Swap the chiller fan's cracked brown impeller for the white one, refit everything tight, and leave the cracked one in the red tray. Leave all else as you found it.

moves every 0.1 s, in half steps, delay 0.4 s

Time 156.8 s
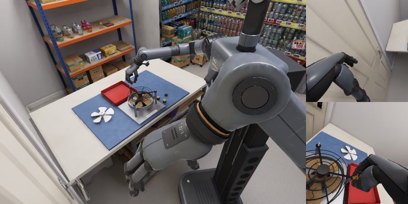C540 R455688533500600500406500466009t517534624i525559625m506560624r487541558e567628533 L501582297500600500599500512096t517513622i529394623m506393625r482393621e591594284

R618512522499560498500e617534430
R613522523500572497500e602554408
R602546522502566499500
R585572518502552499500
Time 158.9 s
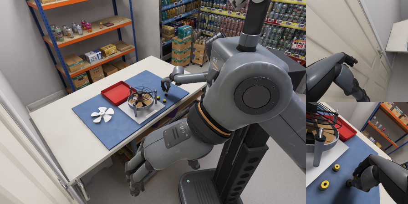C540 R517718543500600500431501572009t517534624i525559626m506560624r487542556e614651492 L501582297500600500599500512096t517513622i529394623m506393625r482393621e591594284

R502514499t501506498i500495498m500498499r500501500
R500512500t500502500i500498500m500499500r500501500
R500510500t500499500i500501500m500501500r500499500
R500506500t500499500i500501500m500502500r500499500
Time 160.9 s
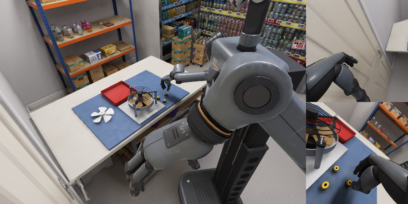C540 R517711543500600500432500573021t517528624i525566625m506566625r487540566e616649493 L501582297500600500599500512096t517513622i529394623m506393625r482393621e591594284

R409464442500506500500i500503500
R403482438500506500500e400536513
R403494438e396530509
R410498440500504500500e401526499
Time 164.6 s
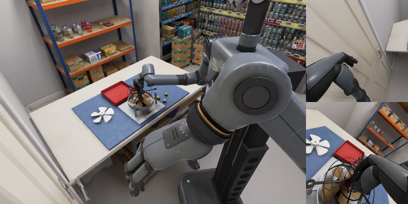C540 R468691512501600500440501580025t517526624i525568625m506568624r487540559e571663498 L501582297500600500599500512096t517513622i529394623m506393625r482393621e591594284

R556500610500496500500
R556502613
R555508611501498502500
R554522610501496502500
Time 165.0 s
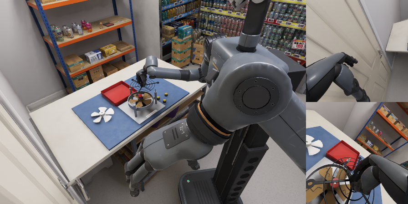C540 R475686525501600500439501579025t516526624i525568625m506568624r487542557e577660502 L501582297500600500599500512096t517513622i529394623m506393625r482393621e591594284

R553540606
R548564594500498500500
R540584579e512492505
R527600556503498500500
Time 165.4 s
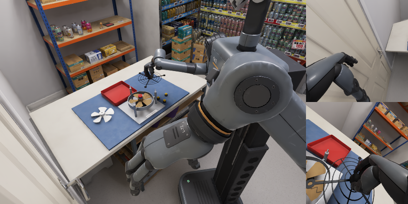C540 R488686549500600500437501578025t516526624i525568625m506568624r487542557e589655508 L501582297500600500599500512096t517513622i529394623m506393625r482393621e591594284

R518606535503498500500
R506596516
R501580504
R499560498
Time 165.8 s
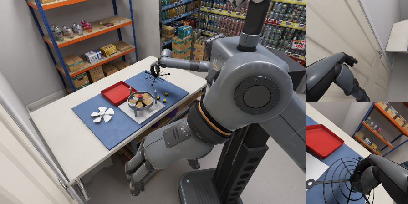C540 R499699569500600499435501576025t516526624i525568625m506568624r487542557e594652509 L501581297500600500599500512096t517513622i529394623m506393625r482393621e591594284

R499542498t502514496i499493498m500494498r500501500
R499526498t501505499i500497499m500498499r500501500
R500516497500498500500t500499500i500501500m500501500r500499500
Rt500499500i500501500m500501500r500499500
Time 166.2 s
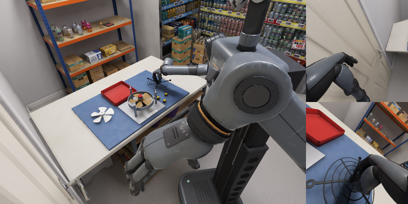C540 R502720574501600500434501575025t516526624i525568625m506568624r487542557e591655507 L501582297500600500599500512096t517513622i529394623m506393625r482393621e591594284

Rt500499500i500502500m500502500
Rt500498500i500502500m500502500
R500500500t500495500i500504500m500504500r500500501
Rt500496500m500503500r500499505
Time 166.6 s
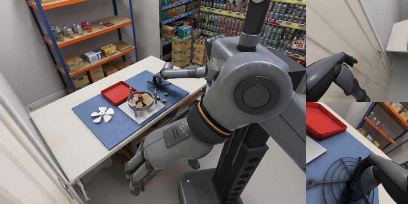C540 R502727574501600500434501575028t516525624i526569625m506569624r486543557e588656506 L501582297500600500599500512096t517513622i529394623m506393625r482393621e591594284

Rt500498500i500502500m500501500r500499505
R500498500r500499506
R500488500r500499505
R502474499500502500500
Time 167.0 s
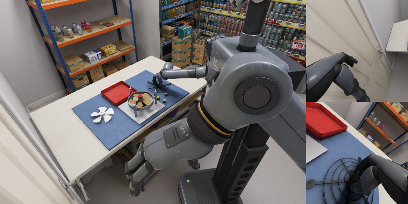C540 R502727574501600500434501575033t516522624i526572625m506572624r487542557e588656506 L501582297500600500599500512096t517513622i529394623m506393625r482393621e591594284

R500462497500504500500r500500502
R498448494500508500500r500500501
R494428490500514500500
R489414478500520500500
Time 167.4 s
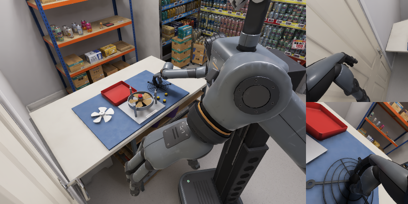C540 R502726574501600500434501575037t516520624i526574625m506573624r487540564e589656506 L501582297500600500599500512096t517513622i529394623m506393625r482393621e591594284

R479410455500524500500
R467414435499530498500e478516484
R457432415499542498500e455526476
R450454400499548498500
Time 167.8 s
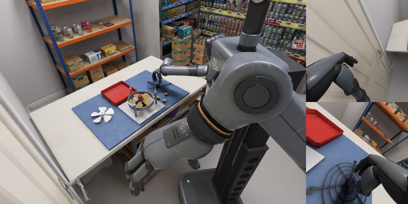C540 R501714573500600500439500579037t516520624i526574625m506573624r487540566e591655506 L501582297500600500599500512096t517513622i529394623m506393625r482393621e591594284

R445478391499548498500
R442492391500544500500
R442498391502538499500
R445500391499532498500
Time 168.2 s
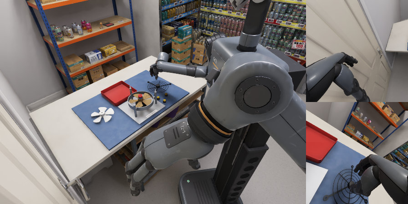C540 R495697560500600500459500591037t516520624i526574625m506573624r487540566e587659502 L502582297500600500599500512096t517513622i529394623m506393625r482393621e591594284

R449500399499528498500
R454500408500526500500e435502456
R463500424500524500500
R471502443499520498500
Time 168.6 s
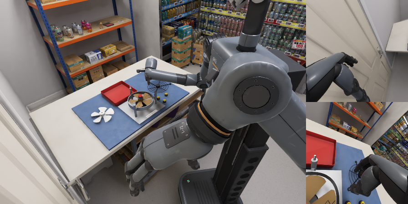C540 R482694537500600500491500600037t516520624i526574625m506573624r487540566e570666491 L501582297500600500599500512096t517513622i529394623m506393625r482393621e591594284

R481510463499514498500
R490514482
R496508493
hold
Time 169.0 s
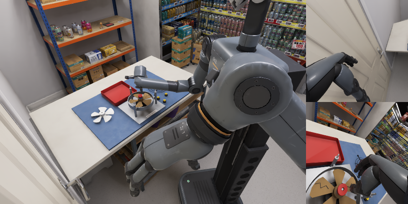C540 R472694517500600501511499599037t516520624i526574625m506573624r487540566e556666481 L501582296500600500599500512096t517513622i529394623m506393625r482393621e591594284

hold
hold
R500512500
R500524500
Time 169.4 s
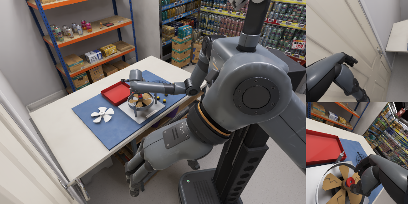C540 R468696511501600500517500598037t516520624i526574625m506573624r487540566e551666478 L501582297500600500599500512096t517513622i529394623m506393625r482393621e591594284

R500532500
R500534500t501504500i500497500m500497500
R500528500t501506500i499495500m500495500
R500518500i499495500
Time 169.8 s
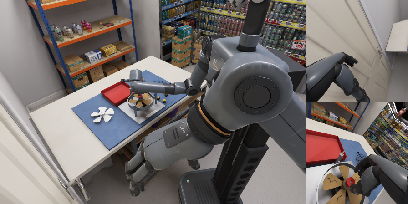C540 R469697512501600500517500599037t516520624i526574625m506573624r487540566e551666478 L501582297500600500599500512096t517513622i529394623m506393625r482393621e591594284

R500508500t500500499i499494500m500495500
Rt500499500i499494500m500495500
Ri499494500m500495500
Rt500502500i500498500m500499500
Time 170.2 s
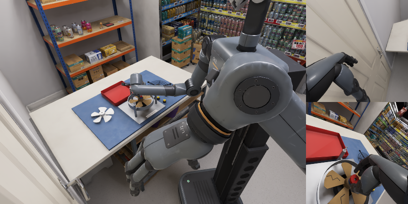C540 R469703511501600500517500599031t517523624i526571625m506570624r487540566e552666477 L501582297500600500599500512096t517513622i529394623m506393625r482393621e591594284

Rt500508499i500497499m500498499r500500499
Rt501514497i500495498m500496498r500500497
R500500500500498500500t501518495i499493497m500494497
R500500500500476500500t502525492i499488496m500489495r500500497
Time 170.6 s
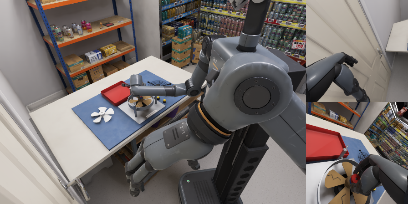C540 R469704511501600500517500599026t517522624i525565625m506565625r487540566e552667477 L501582297500600500599500512096t517513622i529394623m506393625r482393621e591594284

R501500502500448500500t502526492i499487496m500488495r500500497
R501500502500418500500t503527491i499485495m500486495r500500497e574502557
R501500502498398501500t503529490i499484495m500485494r500500497
R500500500498390501500t503530489r500500497
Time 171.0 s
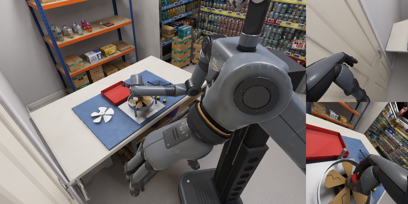C540 R468705511501600500516500599023t517525623i525564625m506565624r487540564e553667477 L501582297500600500599500512096t517513622i529394623m506393625r482393621e591594284

R500500500500388500500m500486494e573466590
R499500498500386500500
R499500498498388501500r500501499
R500500497498390501500e518420612
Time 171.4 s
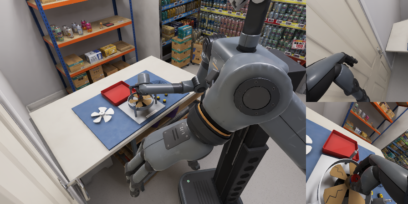C540 R468704512501600500462500592022t517526623i525563624m506564624r487540560e567667487 L501582296500600500599500512096t517513622i529394623m506393625r482393621e591594284

R500500497497394500500
R502502496497394500500r500501499
R502502496497396500500e448410575
R502502499499400498500
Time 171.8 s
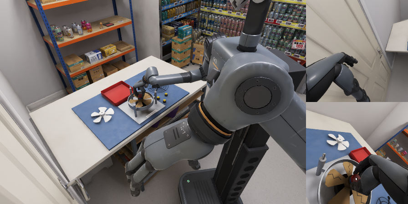C540 R468704512501600501406501534021t517526623i525563625m506564624r487540558e579657507 L502582297500600500599500512096t517513622i529394623m506393625r482393621e591594284

R503502500499400498500
R503500500497396500500
R503500500497392500500
R503500500497390500500
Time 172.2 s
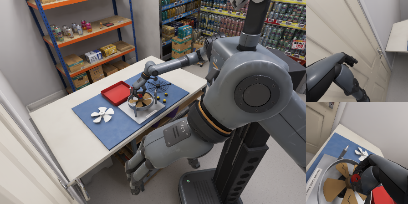C540 R467704511500600501410501457021t517526623i525563625m506564624r487542557e574637528 L501581297499600500599500512096t517513622i529394623m506393625r482393621e591594284

R503500500500388500500
R501500502500388500500
R501500502500388500500
R501500502502400499500
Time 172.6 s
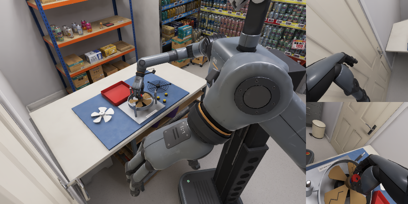C540 R468704511500600501466501406021t517526623i525563625m506564624r487542557e557633529 L501582297500600500599500512096t517513622i529394623m506393625r482393621e591594284

R500500500502420499500
R502500499502446499500t501516496i499492498m500493497
R502500499502476499500t499500500i500499500m500499500
Rt500499500i500501500m500501500
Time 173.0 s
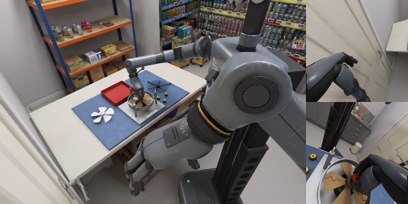C540 R468704511499600499547500412021t517526623i525563625m506564624r487542557e536632521 L501582297500600500599500512096t517513622i529394623m506393625r482393621e591594284

Rt500499500i500502500m500502500
Rt500499500i500502500m500503500
Ri500503500m500503500
Rt500496500i501508500m500506500r500499504
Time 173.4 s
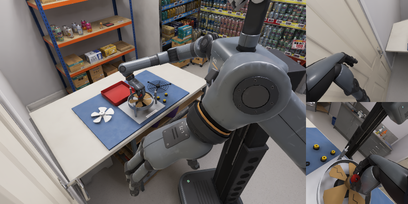C540 R468704511501600499579499438023t517524624i525563625m506564624r487542557e529631516 L501582297500600500599500512096t517513622i529394623m506393625r482393621e591594284

Rr500499505
Rt500498500m500504500r500498506
Rt500501500r500499506
hold
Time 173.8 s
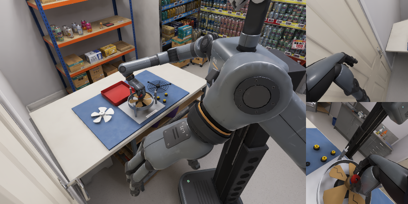C540 R468704511501600500579499438028t516522624i525565625m506567624r487542557e529631516 L501582297500600500599500512096t517513622i529394623m506393625r482393621e591594284

hold
R500500500500524500500
R499500498500554500500r500500501
R500500500500582500500
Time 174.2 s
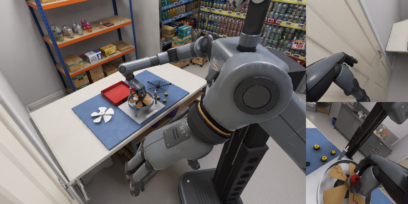C540 R468704511501600500579499438037t516519624i526573625m506573624r487540564e529631516 L501582297500600500599500512096t517513622i529394623m506393625r482393621e591594284

R500500500501600502500e571502544
R502500499500608500500
R500498497498612501500
R500498497498612501500
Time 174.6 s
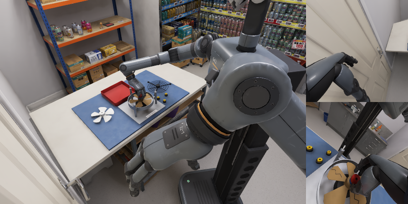C540 R468704510501600500566499424036t516520624i526573625m506573624r487540566e532632518 L501582296500600500599500512096t517513622i529394623m506393625r482393621e591594284

R499500498500612500500
R499500498500608500500e591498519
R497502497500604500500e587524496
R497500497501600502500e578544477
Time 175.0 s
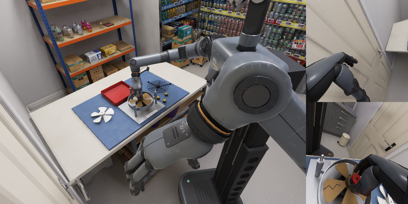C540 R468704511501600501493501400036t516520624i526573625m506573624r487540567e549633526 L501581297500600500599500512096t517513622i529394623m506393625r482393621e591594284

R496498498500598503500
R496498498500600503500e552578438
R497498500501602502500
R498498501503606500500
